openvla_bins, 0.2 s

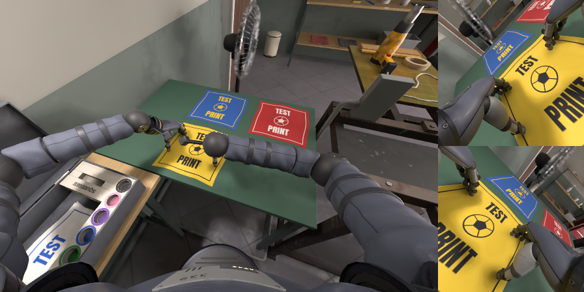R -6 31 667, 0 61 79, 17 -78 60, 86, tips 15 -4 124, 21 96 126, 4 98 125, -13 96 121, -27 96 107. L -185 -22 708, 0 61 79, -52 67 -52, 87, tips 15 5 124, 21 -96 125, 4 -99 125, -13 -97 122, -28 -97 106. Base. Head 0 52. Camera 559, 0 -62 -79

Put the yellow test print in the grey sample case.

128 128 128 128 128 128 171 128 133 128 128 123 128 128 129 128 128 122 128 128 124 129 128 128 128 128 128 128 171 128 124 128 128 133 128 128 131 128 128 133 128 128 131 129 128 128 128 128 128
